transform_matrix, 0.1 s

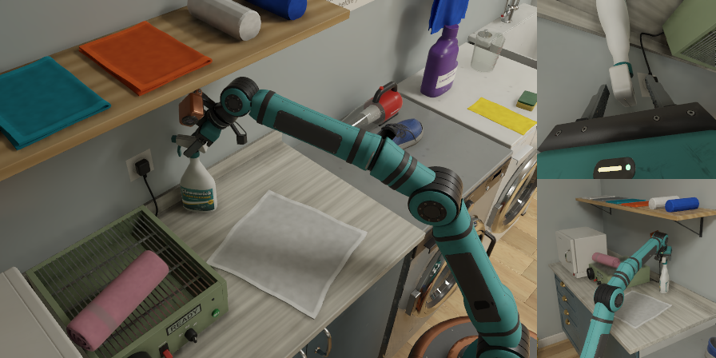R 925 440 246, 51 40 -77, -62 79 0, 65. Camera -61 1075 1151, 54 -51 -67, -69 -73 0
matrix: -0.600 -0.619 0.507 0.925 -0.475 0.785 0.397 0.440 -0.643 -0.003 -0.766 0.246; gripper: 0.065

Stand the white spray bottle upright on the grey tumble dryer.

matrix: -0.600 -0.619 0.507 0.926 -0.475 0.785 0.397 0.440 -0.643 -0.003 -0.765 0.246; gripper: 0.025
